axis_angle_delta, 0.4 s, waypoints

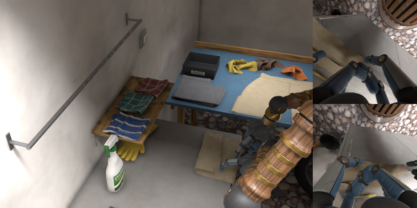R 313 -220 926, 32 16 -93, 52 80 32, 90, tips 0 -20 177, -25 0 112, 0 90 179, 17 0 145. L 324 -30 914, 37 -15 -92, -91 14 -39, 82, tips 0 12 177, -26 0 110, 0 -90 179, 17 0 141. Base. Camera 279 1205 2206, 26 -76 -59, -95 -32 -1

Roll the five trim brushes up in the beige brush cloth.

right position: -0.1 1.1 0.0; rotation: -0.17 0.71 0.68 0.7; gripper: 9.0; thumb: 0.0 0.0 0.0; index: -0.1 0.0 0.2; middle: 0.0 0.0 0.1; ring: 0.8 0.0 -1.1
left position: 0.1 0.2 -0.1; rotation: -0.27 0.02 0.96 5.1; gripper: 8.2; thumb: 0.0 0.0 0.0; index: 0.0 0.0 0.3; middle: 0.0 0.0 0.0; ring: 0.7 0.0 -1.1
base: 0.0 0.0 0.0
